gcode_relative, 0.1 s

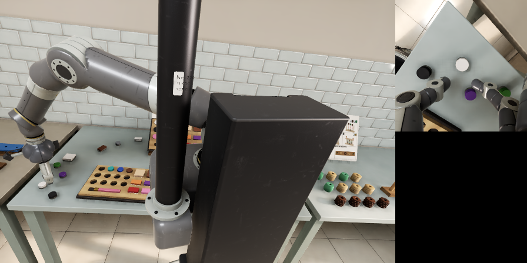R 420 590 56, 5 2 -100, 89 45 5, 38, tips 0 -32 176, 30 119 162, 0 30 178, -30 125 157. Base. Camera -347 206 689, 84 -27 -48, -24 -96 11

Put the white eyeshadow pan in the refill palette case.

G91 G1 X-1.3 Y6.0 Z-2.3 A0.0 B0.0 C1.1 S38.0
